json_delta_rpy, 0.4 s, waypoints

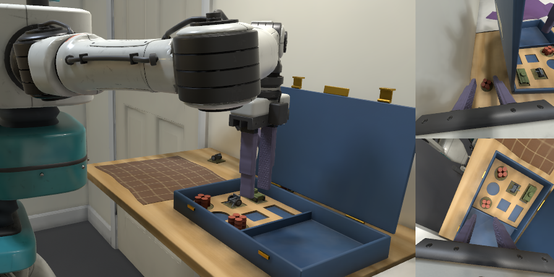R 381 -321 103, 0 0 -100, 92 39 0, 48. L 607 -125 70, 14 -69 -71, -98 -18 -2, 49. Base. Camera -64 -913 364, 48 84 -23, 87 -49 3

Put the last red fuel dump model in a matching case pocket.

{"right": {"position": {"x": -0.2, "y": 0.1, "z": 0.1}, "rotation": {"roll": 0.1, "pitch": 0.0, "yaw": 0.0}}, "left": {"position": {"x": -0.2, "y": -6.1, "z": -47.5}, "rotation": {"roll": -0.9, "pitch": -0.8, "yaw": -0.1}}, "base": {"forward": 0.1, "left": -0.1, "turn_left": 0.0}}
